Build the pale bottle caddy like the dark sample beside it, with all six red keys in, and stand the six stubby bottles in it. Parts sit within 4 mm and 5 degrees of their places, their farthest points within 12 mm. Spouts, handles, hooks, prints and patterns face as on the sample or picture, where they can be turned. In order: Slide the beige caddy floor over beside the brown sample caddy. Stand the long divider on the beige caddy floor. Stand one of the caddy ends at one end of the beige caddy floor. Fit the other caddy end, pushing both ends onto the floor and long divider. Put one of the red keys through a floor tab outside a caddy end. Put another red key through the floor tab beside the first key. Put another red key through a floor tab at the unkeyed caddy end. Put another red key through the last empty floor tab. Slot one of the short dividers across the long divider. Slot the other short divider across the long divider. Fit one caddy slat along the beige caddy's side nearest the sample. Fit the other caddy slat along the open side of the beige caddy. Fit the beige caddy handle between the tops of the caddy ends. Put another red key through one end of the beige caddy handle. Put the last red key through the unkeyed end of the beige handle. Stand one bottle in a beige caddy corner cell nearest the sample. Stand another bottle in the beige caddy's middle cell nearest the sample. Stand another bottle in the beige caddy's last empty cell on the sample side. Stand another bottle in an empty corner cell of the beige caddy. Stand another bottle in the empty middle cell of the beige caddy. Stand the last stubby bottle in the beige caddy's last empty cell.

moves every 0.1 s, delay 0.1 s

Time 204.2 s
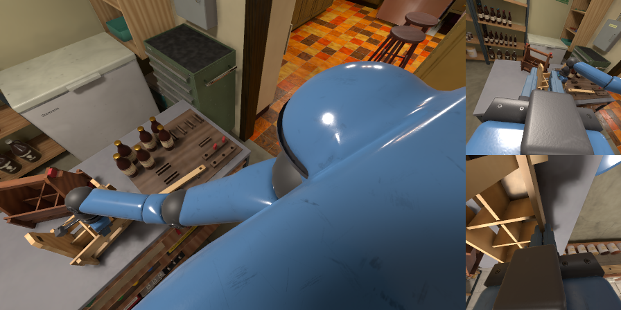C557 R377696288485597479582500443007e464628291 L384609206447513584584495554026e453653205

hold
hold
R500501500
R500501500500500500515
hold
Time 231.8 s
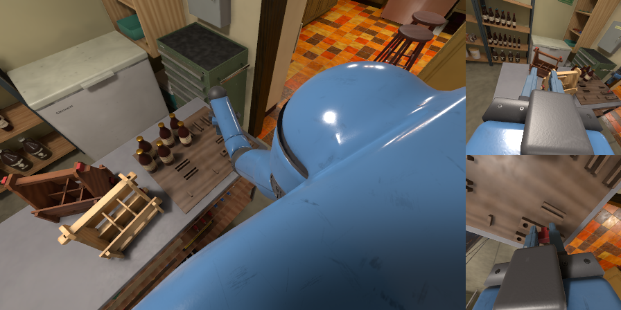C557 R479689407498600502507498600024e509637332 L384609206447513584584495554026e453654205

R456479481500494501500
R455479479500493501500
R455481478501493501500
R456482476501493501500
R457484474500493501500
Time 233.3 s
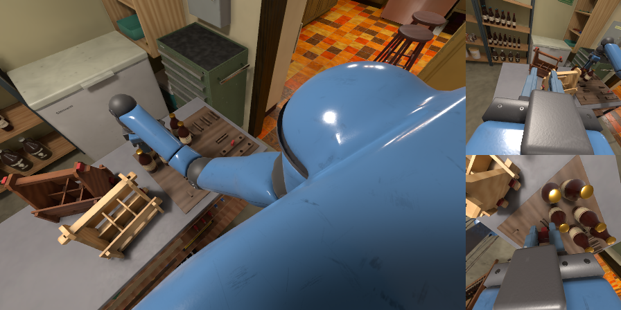C557 R409662361493600503466494594024e477630318 L384609206447513584584495554026e453653205

R465485462500492501500
R466485462501491501500
R467486461501491500500
R469485459500492500500
R471485457500492500500
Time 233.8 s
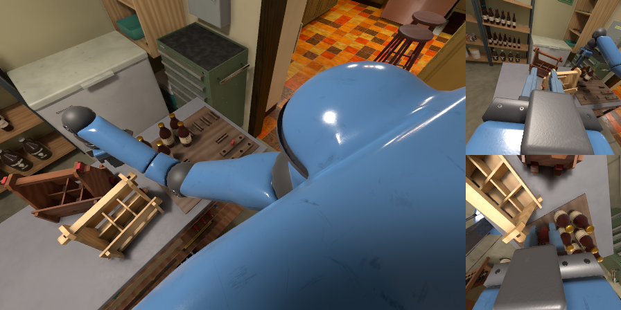C557 R390654340492600503451493587024e465623310 L384609206447513584584495554026e453654205

R473485457500491500500
R474485456500491500500
R476485454500491500500
R478486454500491500500
R480487453500491499500
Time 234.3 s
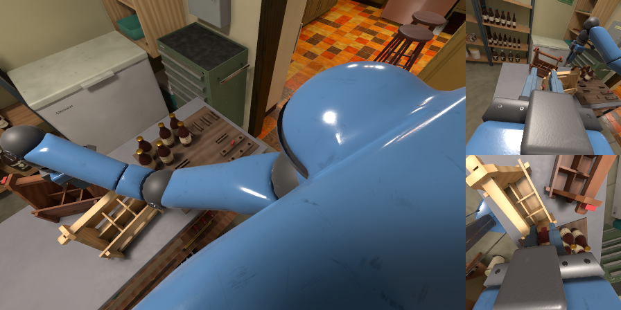C557 R375646315492600502437493577024e455615299 L384609206447513584584495554026e453654205

R481490451500491499500
R483495450499491498500
R486500450499490497500
R491506453500490497500
R495511458500491497500
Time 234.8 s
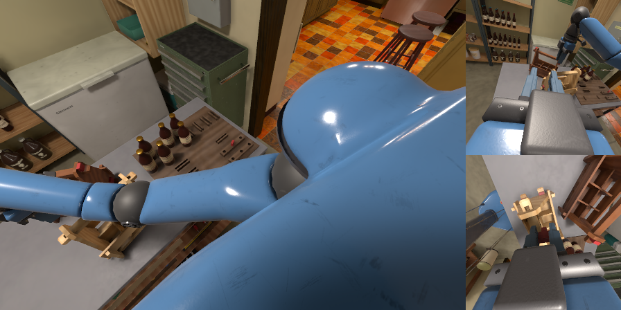C557 R366643288496600501424496565024e447605286 L384609206447513584584495554026e453654205

R498512469499493497500
R500510480499495498500
R500506490500497499500
hold
R500500500
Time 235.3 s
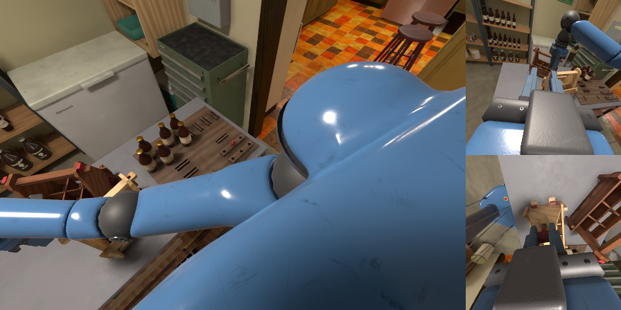C557 R365649275500600500418500557024e444600279 L384609206447513584584495554026e453654205

hold
hold
hold
R503506502
R504512504
R503514504
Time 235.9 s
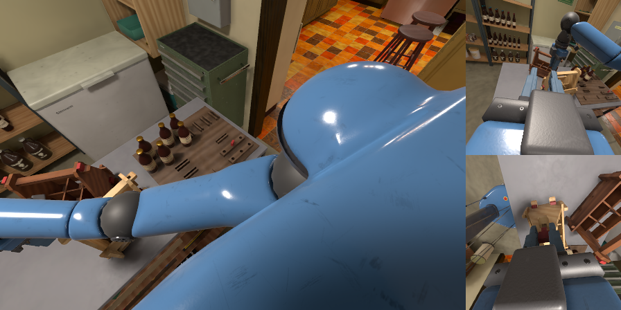C557 R366651276500600500418500557024e445601279 L384609206447513584584495554026e453653205

R502511503
R502509502
R501507501
R501508501
R501513501
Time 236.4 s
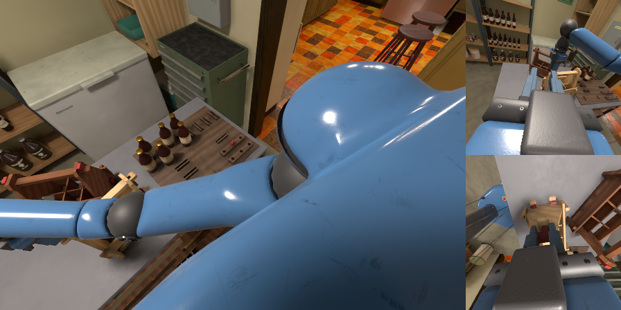C557 R366655277499600501418499557024e446604280 L384609206447513584584495554026e452654205

R500519501
R498517501
R499511501
hold
R500504501
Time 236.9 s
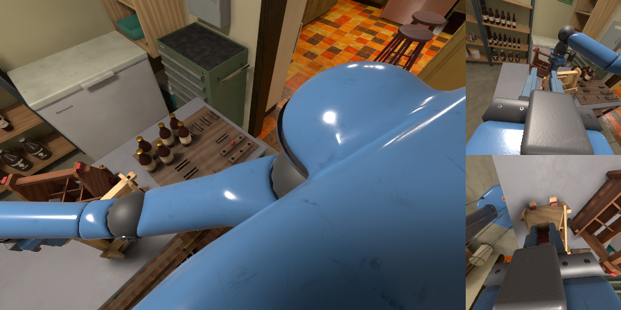C557 R366661277500600500418500557024e446604280 L384609206447513584584495554026e452654205

hold
hold
R500502501
R500500501500500500515
R500499501
hold
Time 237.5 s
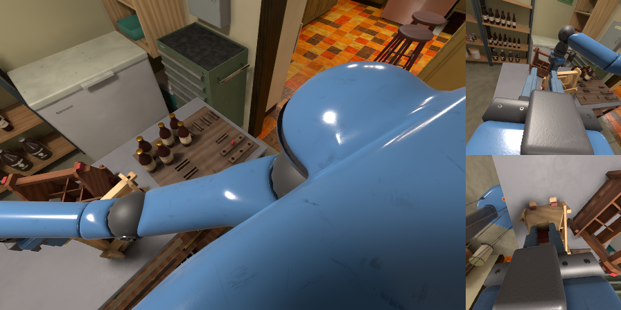C557 R366661277500600500418500557024e446605280 L384609206447513584584495554026e453654205

hold
R500497500
R500487500
R501478501
R504479507499502503500
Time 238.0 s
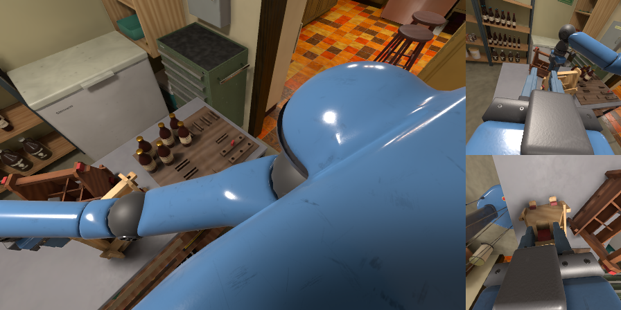C557 R366658277500600500418500557039e446604280 L384609206447513584584495554026e453653205

R510485516499504505508
R518491526499506508500
R524495534498509511500
R530498539498510511500
R534499540498510510500
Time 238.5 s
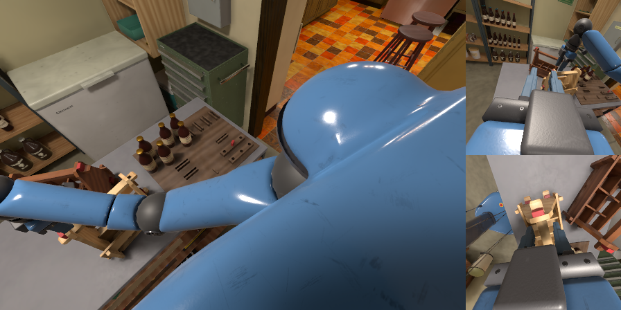C557 R373650288487599499424491564039e456619286 L384609206447513584584495554026e453654205

R537500539497510510500
R538501538497511510500
R539502537497511509500
R539503537497510508500
R540504536497510508500
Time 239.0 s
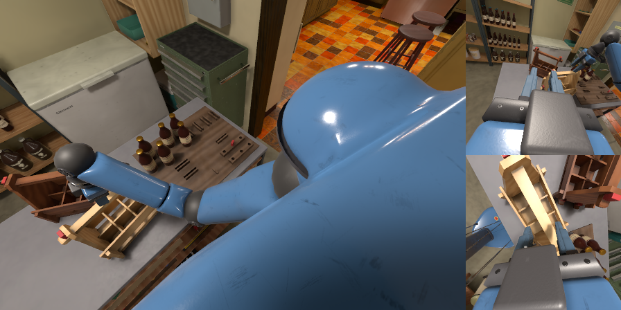C557 R393650309467595498441481579047e478638295 L384609206447513584584495554026e453654205

R541506535497510508500
R541508534497510507500
R541509533497510507500
R541511533498510507500
R542512532498510507500
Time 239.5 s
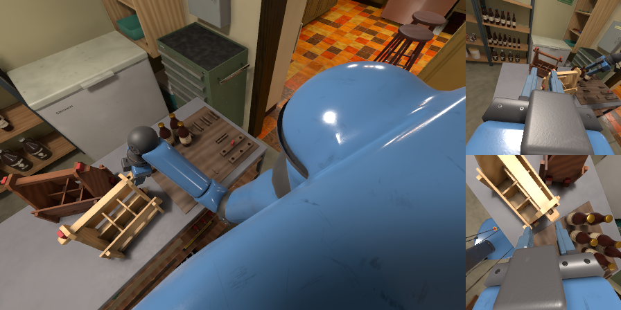C557 R416654329453588500460479589047e500648297 L384609206447513584584495554026e453654204

R542513531497510506500
R542515530497509506500
R542516530497509506500
R542516531497510507500
R541516530498509507500
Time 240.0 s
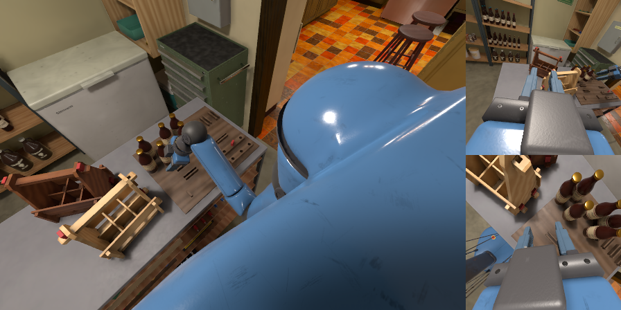C557 R439661346443582504480481596047e519653291 L384609206447513584584495554026e453654204

R542517530498509506500
R542517530497509505500
R542518529497509506500
R541519529498509506500
R541520530498509505500
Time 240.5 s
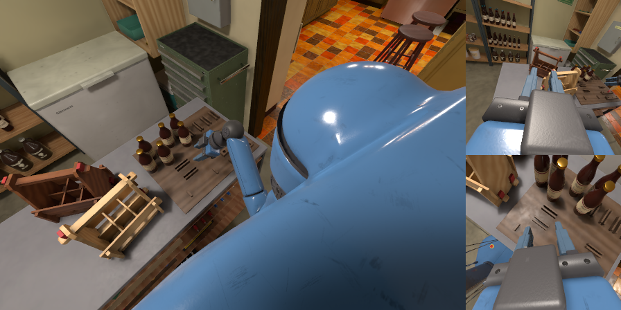C557 R460670361435575510497484599047e526653285 L384609206447513584584495554026e453653205

R540522531498509505500
R538524531498509506500
R536526531497509506500
R534528533497509506500
R531530533498508506500
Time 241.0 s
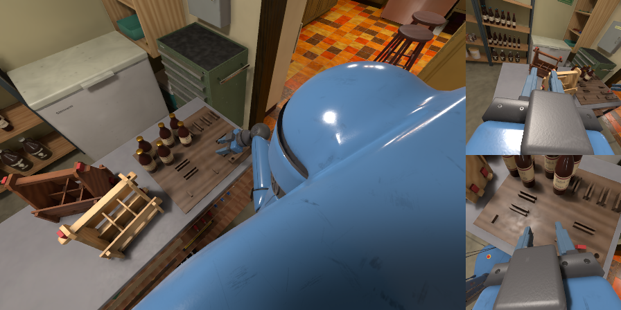C557 R484683380428566519517491598047e527653289 L384609206447513584584495554026e453654205

R529532533498508505500
R526532532498508505500
R522530529498507505500
R516525523498506503500
R511518516499505502500
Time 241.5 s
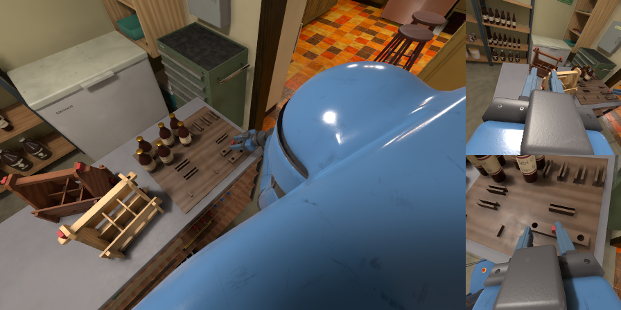C557 R499701397424559527532498595047e531651304 L384609206447513584584495554026e453654204

R506510509
R502504503500501500500
R501500501
hold
hold
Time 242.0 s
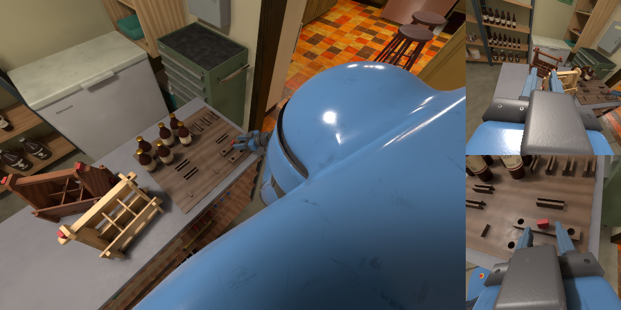C557 R503706402424557530536500593047e532649310 L384609206447513584584495554026e453654205

hold
R494502502499498500500
R489505504499496500500
R489506504500497500500
R491505504
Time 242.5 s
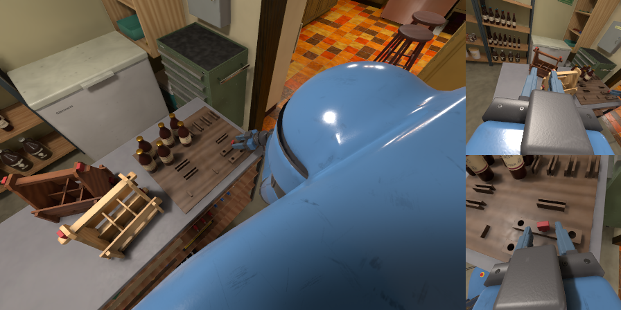C557 R500707403423558527533501594047e532648313 L384609206447513584584495554026e453654205

hold
R499500500
R500500499500500500460
R500500500500500500460
R500500500500500500460
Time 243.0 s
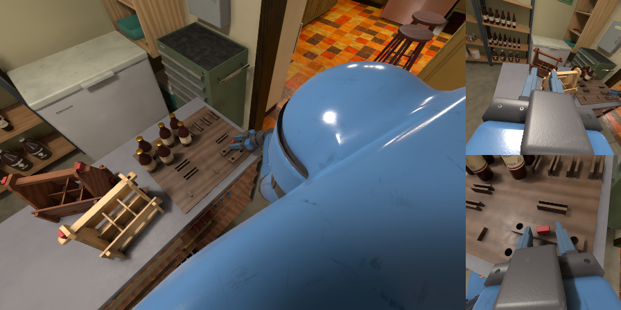C557 R498708404423557527533500595047e532648314 L384609206447513584584495554026e453654205

hold
R500500500500500500460
R500500500500500500473
R500499500
R500492500
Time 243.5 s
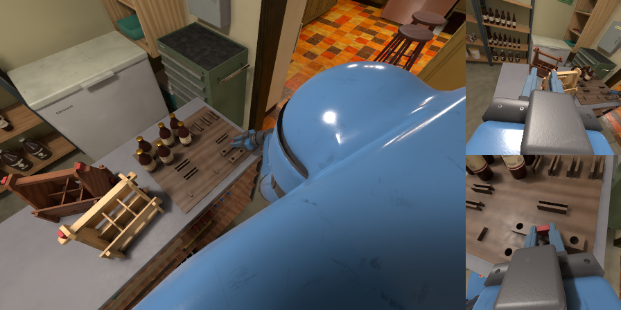C557 R498709404423557527533500595024e532648314 L384609206447513584584495554026e453653205

R500485500
R500483500
R500484500
R500490500
hold
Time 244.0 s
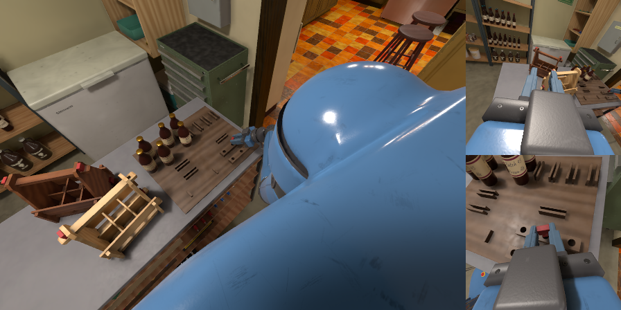C557 R498702404423558527533500595024e532648312 L384609206447513584584495554026e453654205

hold
hold
hold
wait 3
R490494493500496500500
R479488484500492500500
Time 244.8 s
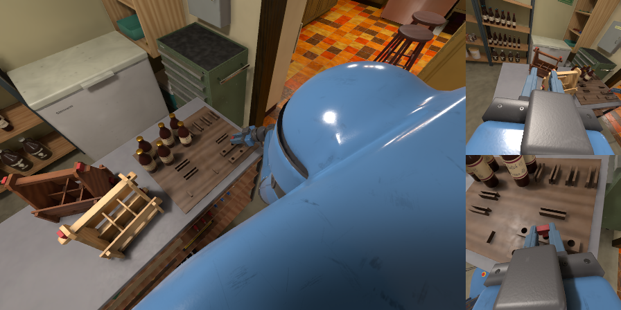C557 R497701404422557526532500595024e531648312 L384609206447513584584495554026e453654205

R469482476500488500500
R462479472500485500500
R459477470500484501500
R459477469500484501500
R460477470500484501500
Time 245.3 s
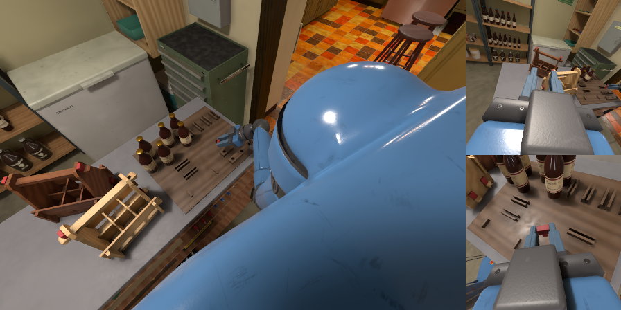C557 R478690390418558506507500600024e527650307 L384609206447513584584495554026e453654205

R461477470500484500500
R461477469500484500500
R461476469499484501500
R461476470499484501500
R461476471500485500500
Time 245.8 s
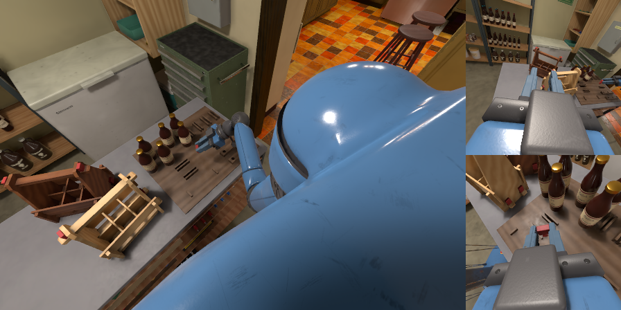C557 R456677373420557481477500597024e522650306 L384609206447513584584495554026e453654205

R461476471500485500500
R462476470500484501500
R462476470500484501500
R462476471499484500500
R462475471499484500500
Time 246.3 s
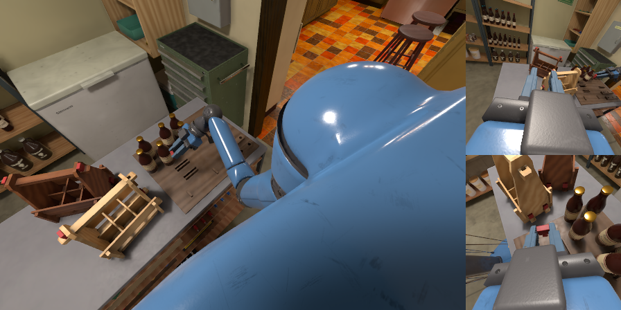C557 R435664356429558459449500586024e513648310 L384609206447513584584495554026e453654205

R462475471500485501500
R462476471500485501500
R463477471500485500500
R466479473500486500500
R469482476500487500500
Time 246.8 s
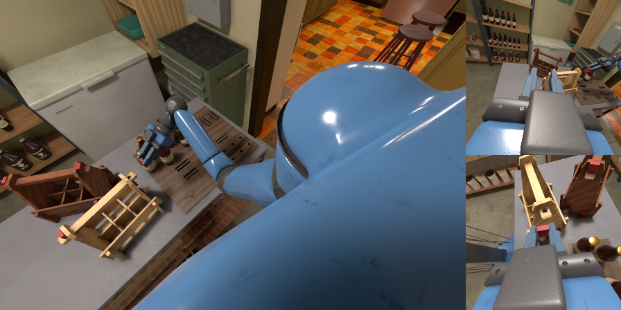C557 R414651340445557440426500568024e498642317 L384609206447513584584495554026e453654205

R476487481500490500500
R484491487500493500500
R492495493
R497497498500499501500
R500499500
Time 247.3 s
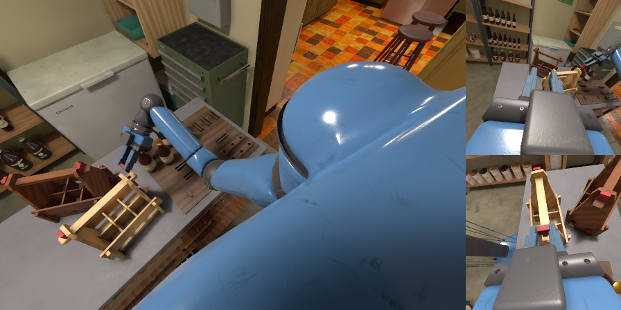C557 R405646332454558433418500557024e488636319 L384609206447513584584495554026e453654205

hold
hold
hold
R499506498
R498512496
R498513496
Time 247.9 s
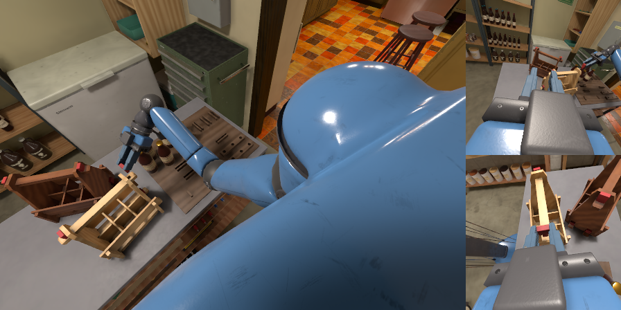C557 R404647332453557433418500557024e488636319 L384609206447513584584495554026e453653205

R498511498
R499509499
R500508499
R500509500
R500511500500500499500
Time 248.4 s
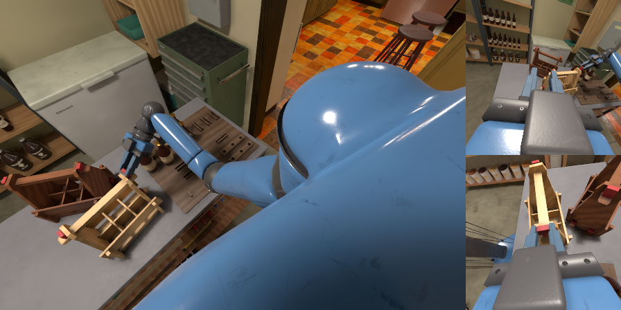C557 R403653330453557432418499557024e488637318 L384609206447513584584495554026e453653204

R500517500
R499522500
R499524500
hold
R499524500502500495500
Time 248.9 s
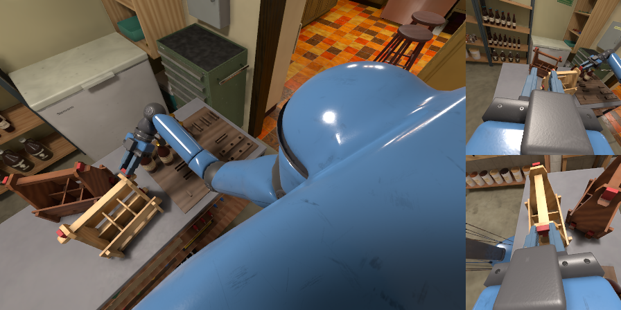C556 R402653332451554431417498556024e486637320 L384609206447512584584495554026e451654206

hold
R499522500
R499515499
R498507499
R498502498
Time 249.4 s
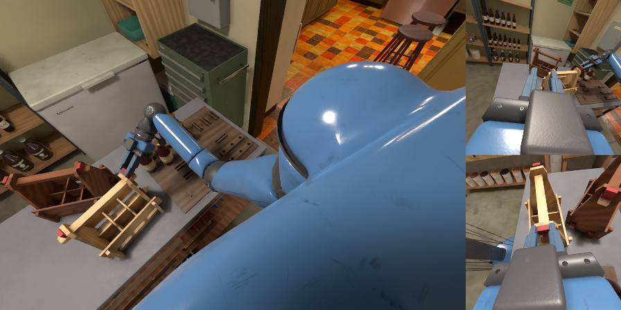C556 R402653332452554431417498556024e487637320 L384609206447512584584495554026e451654206

R498497497500500498500
R499496497
hold
R501498499
R500499500
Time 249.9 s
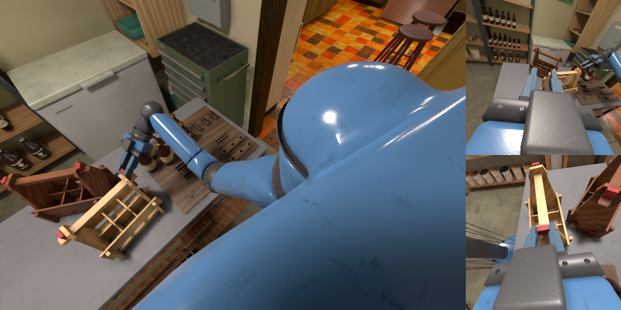C557 R403652330454556432417501557024e488637318 L384609206447513584584495554026e453653204

hold
hold
hold
hold
hold
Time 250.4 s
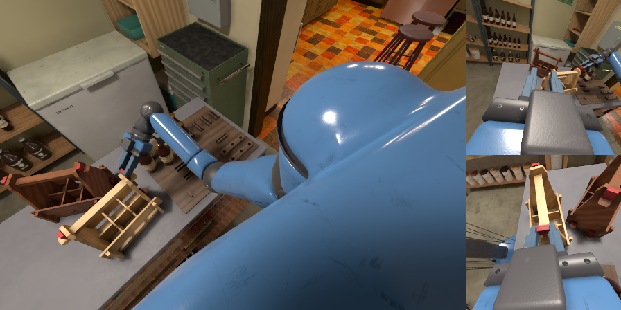C557 R403652330454556432417501556024e488637318 L384609206447513584584495554026e453653204

R500500499
R500503499
R500506500
R499509500
R499511500
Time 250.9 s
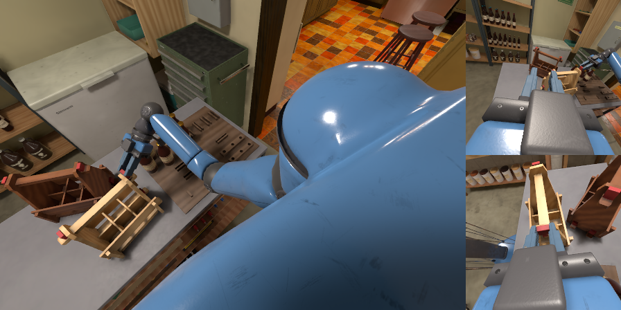C557 R402653330454556432417500556024e488637318 L384609206447513584584495554026e453654205

R500513500
R500514500
R499511500501500500500
hold
hold
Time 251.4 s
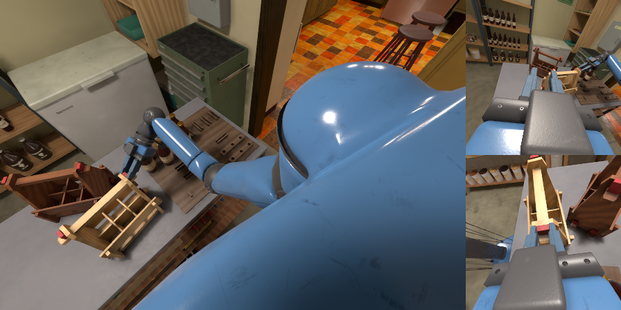C557 R402658330453556431417500556024e488637318 L384609206447513584584495554026e452654205

hold
R500502500
R500500500500500499515
hold
hold
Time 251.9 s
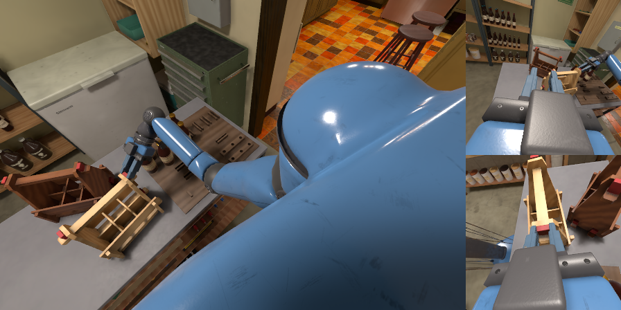C557 R402658330454556431417500556024e488637317 L384609206447513584584495554026e453653204

hold
hold
hold
R500499501
R503497507501502499500
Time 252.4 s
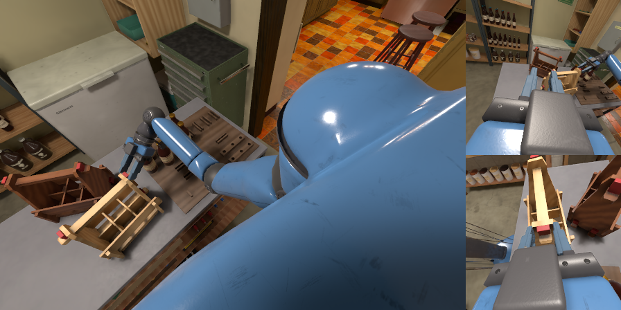C557 R402658330454556431417500556039e488637317 L384609206447513584584495554026e453654205

R506495513503504497500
R505498516505506493500
R502502518506509490500
R499504519507511489500
R497505519508512489512
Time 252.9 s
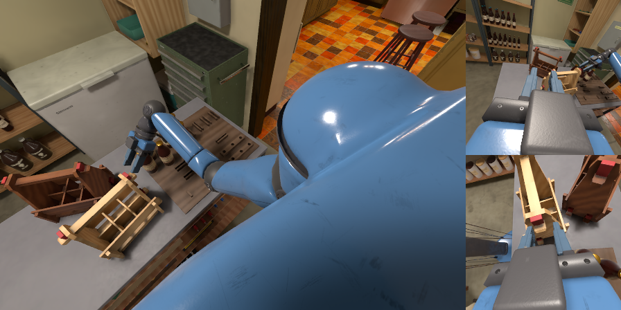C557 R404657337454567442425505565039e488636319 L384609206447513584584495554026e452654204

R496506519508512489500
R496507519507512488500
R496508519507511488500
R496508519508511488500
R496509519508512488500
